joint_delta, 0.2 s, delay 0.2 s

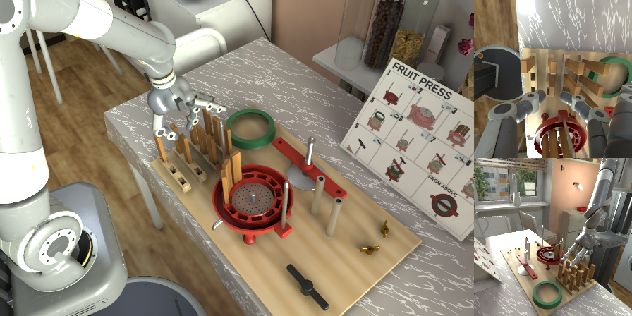R joints -29 11 11 125 -19 47 21, 404 271 170, 9 2 -100, 97 21 9, 26, tips 0 -26 176, 30 123 159, 0 23 178, -30 125 157. Torso joints 707. Camera 265 -472 899, 24 60 -76, 90 -42 -5

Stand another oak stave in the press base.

R497533497507500459521487t500508500i500502498m500492501r500500500
